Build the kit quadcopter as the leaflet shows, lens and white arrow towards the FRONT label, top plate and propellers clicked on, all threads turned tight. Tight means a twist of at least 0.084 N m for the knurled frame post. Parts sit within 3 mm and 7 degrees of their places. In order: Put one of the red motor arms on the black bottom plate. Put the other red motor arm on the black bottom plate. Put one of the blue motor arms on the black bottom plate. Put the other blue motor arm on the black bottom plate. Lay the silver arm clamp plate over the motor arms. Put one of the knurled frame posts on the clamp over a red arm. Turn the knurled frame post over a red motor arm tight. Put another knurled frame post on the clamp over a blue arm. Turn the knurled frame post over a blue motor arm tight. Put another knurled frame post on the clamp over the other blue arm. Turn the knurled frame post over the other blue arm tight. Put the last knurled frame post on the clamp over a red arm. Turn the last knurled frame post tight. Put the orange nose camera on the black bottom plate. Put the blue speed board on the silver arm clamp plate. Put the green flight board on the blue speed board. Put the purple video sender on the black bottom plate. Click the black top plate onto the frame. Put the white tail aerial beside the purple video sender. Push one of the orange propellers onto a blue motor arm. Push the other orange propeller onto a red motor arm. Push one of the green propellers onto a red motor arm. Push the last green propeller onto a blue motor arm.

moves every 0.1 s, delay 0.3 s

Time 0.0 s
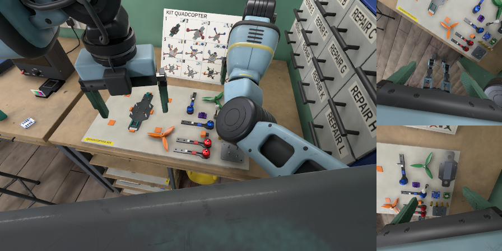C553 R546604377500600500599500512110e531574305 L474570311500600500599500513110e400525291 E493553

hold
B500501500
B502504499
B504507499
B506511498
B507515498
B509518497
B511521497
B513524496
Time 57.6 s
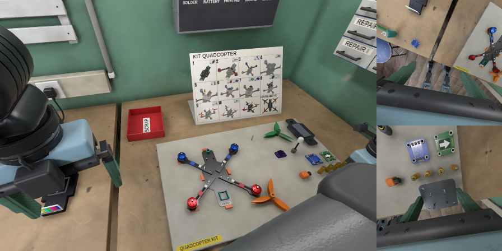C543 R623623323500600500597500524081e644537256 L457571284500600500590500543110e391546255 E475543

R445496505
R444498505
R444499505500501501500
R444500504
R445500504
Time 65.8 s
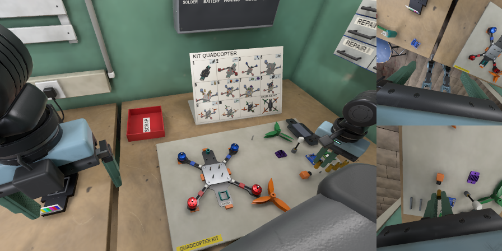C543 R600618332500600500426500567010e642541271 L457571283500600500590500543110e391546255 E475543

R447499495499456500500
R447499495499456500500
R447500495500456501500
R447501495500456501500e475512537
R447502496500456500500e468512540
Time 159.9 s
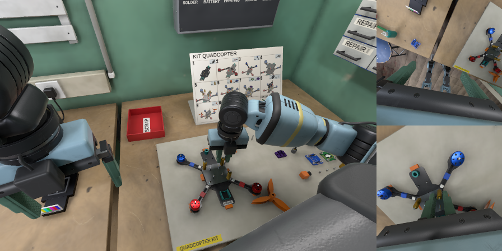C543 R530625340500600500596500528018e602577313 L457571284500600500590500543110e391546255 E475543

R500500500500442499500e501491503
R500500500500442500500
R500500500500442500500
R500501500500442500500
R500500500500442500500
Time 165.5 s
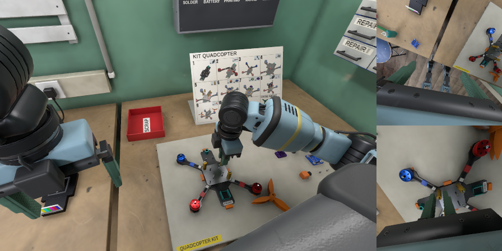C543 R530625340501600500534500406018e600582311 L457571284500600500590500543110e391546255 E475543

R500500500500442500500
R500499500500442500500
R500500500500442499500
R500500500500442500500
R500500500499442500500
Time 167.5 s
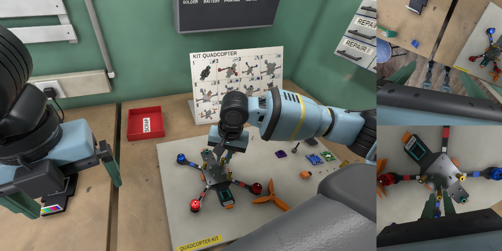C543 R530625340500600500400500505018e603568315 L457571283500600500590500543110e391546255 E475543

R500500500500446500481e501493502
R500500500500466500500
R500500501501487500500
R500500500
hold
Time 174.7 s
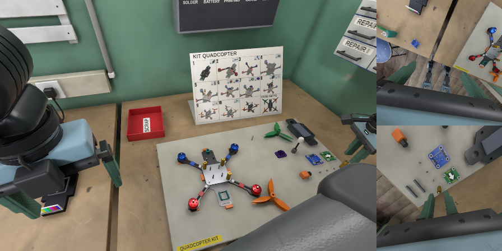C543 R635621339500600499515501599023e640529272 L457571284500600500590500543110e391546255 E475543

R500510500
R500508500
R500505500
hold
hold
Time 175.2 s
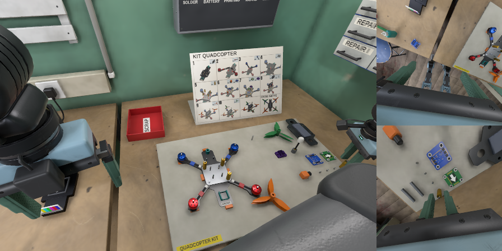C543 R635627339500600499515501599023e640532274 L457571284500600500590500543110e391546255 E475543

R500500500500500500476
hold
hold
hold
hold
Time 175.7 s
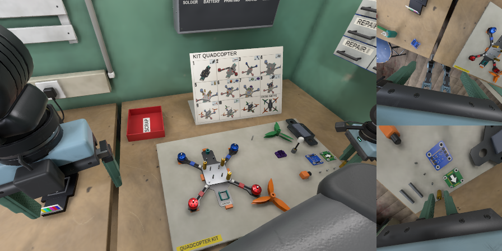C543 R635628339500600499515501599011e640532274 L457571284500600500590500543110e391546255 E475543

hold
R500490500500498500500
R498480500500495500500
R487470498500484500500
R474467496500472500500
R462472495500466500500
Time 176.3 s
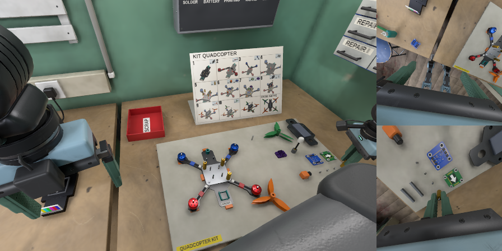C543 R635624339500600499511500599010e640530273 L457571284500600500590500543110e391546255 E475543

R453481494500465501500
R448489494500465501500
R448493493500465500500
R448497493500465500500
R447499493500466500500
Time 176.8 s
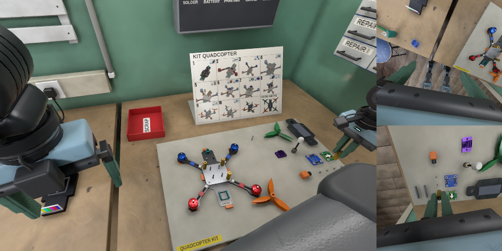C543 R614612336500600500453500589010e640526270 L457571284500600500590500543110e391546255 E475543

R447500493499466501500
R447500492499465501500
R447500492500465500500
R447500493500465500500
R447500493500465500500
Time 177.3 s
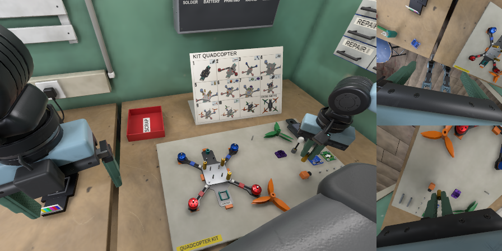C543 R586610332500600500409500542010e638536279 L457571284500600500590500543110e391546255 E475543

R447501493500466500500
R448501493500466500500e471539535
R447500492500465501500
R447499493500465501500
R447501492500465500500
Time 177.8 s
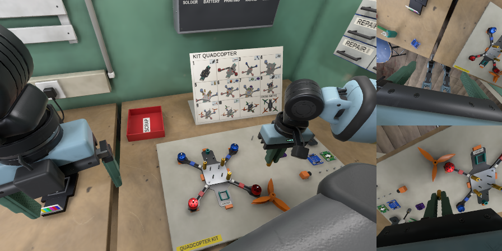C543 R557611328501600500403501478010e627558297 L457571284500600500590500543110e391546255 E475543

R447501493500465500500
R448503493500466500500e452516528
R454513493500467500500e459508522
R463523495500468500500
R478525497500476501500
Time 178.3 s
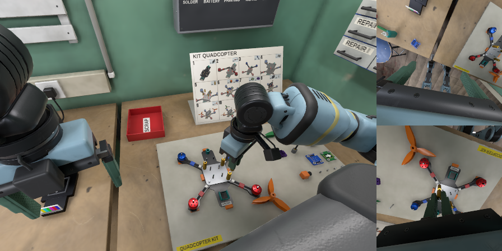C543 R529611324500600500437500423010e603572314 L457571283500600500590500543110e391546255 E475543

R492521498500486501500
R499512499500494501500
hold
hold
hold
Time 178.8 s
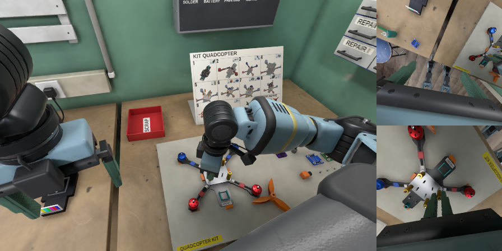C543 R518621323500600500470500405010e594576317 L457571283500600500590500543110e391546255 E475543

R500501500
R500503500
R500505500
R500506500
R500506500
R500505500
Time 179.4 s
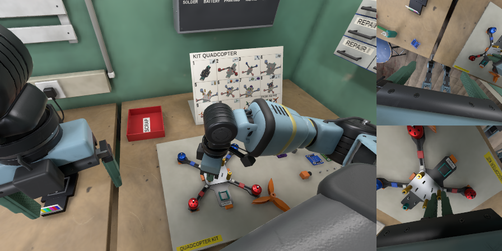C543 R518622323500600500469500405010e595577316 L457571283500600500590500543110e391546255 E475543

hold
R500501500
hold
hold
R500501500500524500500
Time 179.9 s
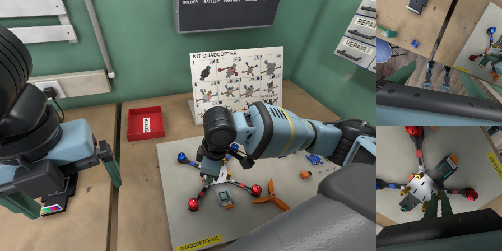C543 R518624323500600500469500405010e595577316 L457571283500600500590500543110e391546255 E475543

R500501500500548500500
R500501501500557500500
R500501501500558500500
R500501501500559500500
R500501500500559500500
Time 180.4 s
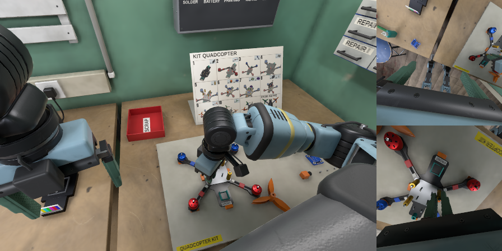C543 R518624323500600500424500435010e594580315 L457571283500600500590500543110e391546255 E475543

R500501500500558500500
R501501500500558500500
R501501500500559500500
R501501500500559500500
R501501501500558500500
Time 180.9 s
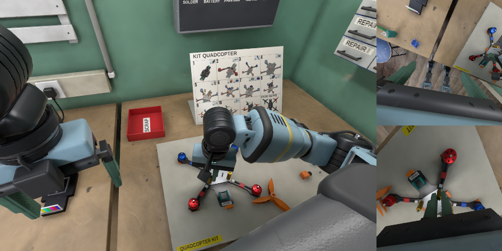C543 R518624323500600500407500537010e593586313 L457571283500600500590500543110e391546255 E475543

R501501501500558500500
R501501500500558500500
R501501500500558500500
R501501500500559500500
R501501500500559500500
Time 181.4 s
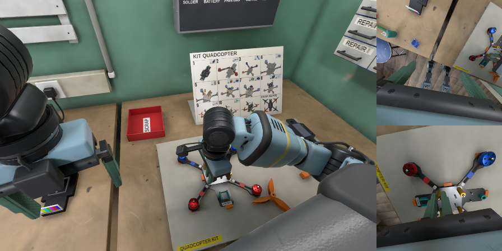C543 R518624323500600500489500599010e590593309 L457571283500600500590500543110e392546255 E475543

R501501500500558500500e496510493
R501501500500558500500e499503497
R501501500500558500500e501500499
R500501500500558500500e501500499
R500501500500558500500e501500500
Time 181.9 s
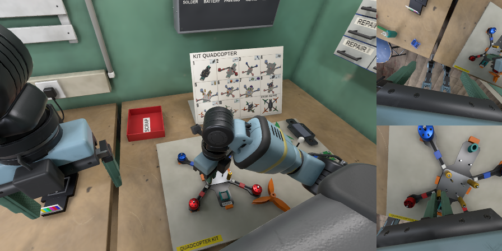C543 R518625323500600500583500556010e587599305 L457571284500600500590500543110e391546255 E475543

R500501500500558500500e501500500
R500501500501558500500e501501500
R500501500501559500500e501501499
R500501500500559501500e501500499
R500501500500554501510e501499500
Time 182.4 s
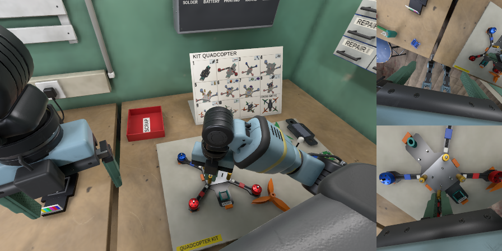C543 R518625323500600500588500453010e587599305 L457571284500600500590500543110e391546255 E475543

R499501500500534500508e502497502
hold
hold
R500500500500496500500e505493504
R500499500500476500500e513472517
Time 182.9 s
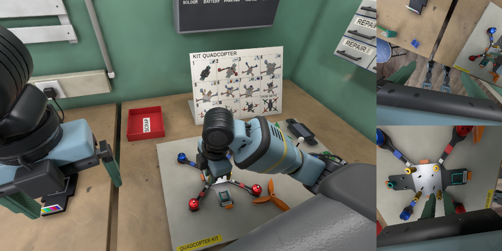C543 R518625323500600500533500406018e588598306 L457571284500600500590500543110e391546255 E475543

R500499500500454500500e518454525
R501500500500444500500e514461519
R500500500500442501500
R500500499499442500500
R500499500500442500500
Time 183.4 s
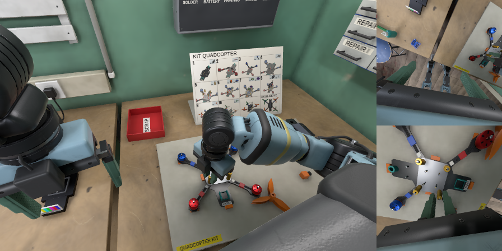C543 R518625323501600501578500438018e593584313 L457571284500600500590500543110e391546255 E475543

R500500501500441500500
R500500500500441500500
R500500500500442500500e501489505
R500500500500442500500
R500499500500442500500
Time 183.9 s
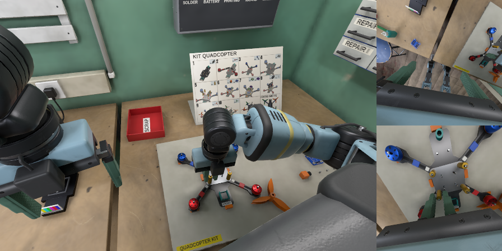C543 R518625323500600500592500540018e594579315 L457571284500600500590500543110e391546255 E475543

R500499500500442500500
R500500500500442500500
R500501500500442499500e500490504
R500500500501442499500
R500499500500442500500
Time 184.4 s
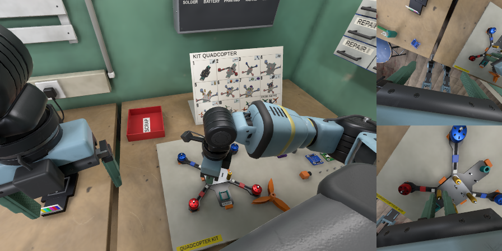C543 R518625323500600500508500600018e595574317 L457571284500600500590500543110e391546255 E475543

R500500500500442500500
R500500501500442500500
R500500500500442500500
R500500500500442500500
R500500500500442500500e500491503
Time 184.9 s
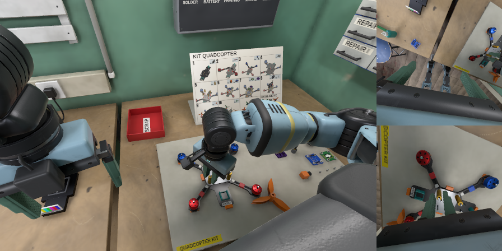C543 R518625323500600500416500554018e595570319 L457571284500600500590500543110e391546255 E475543

R500500500500442500500
R500499500500442500500
R500499500500442500500
R500500500500442500500
R500500500500445500481
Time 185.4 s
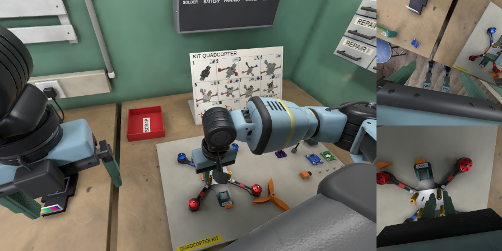C543 R518625323500600500413500451018e595567320 L457571284500600500590500543110e391546255 E475543

R500500500500465500500
hold
hold
hold
hold
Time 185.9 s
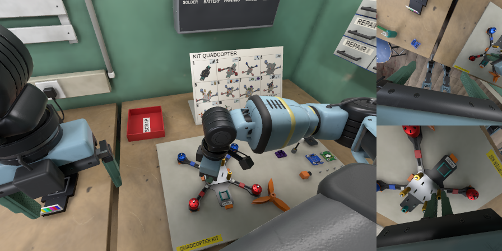C543 R518625323500600500469500405010e595565320 L457571284500600500590500543110e391546255 E475543

R500500500500524500500e500499500
R500500500500547500500
R500500500500556500500
R500500500500557500500
R500500500500558500500
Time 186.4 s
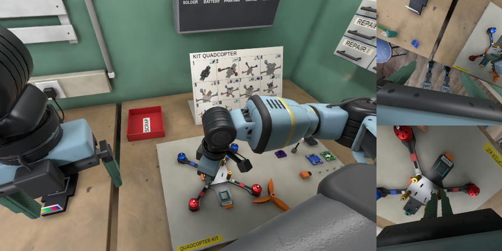C543 R518625323500600500438500421010e595565320 L457571284500600500590500543110e391546255 E475543

R500500500500558500500
R500500500500558500500e500504499
R500500500500558500500
R500500500500557500500
R500500500500557500500
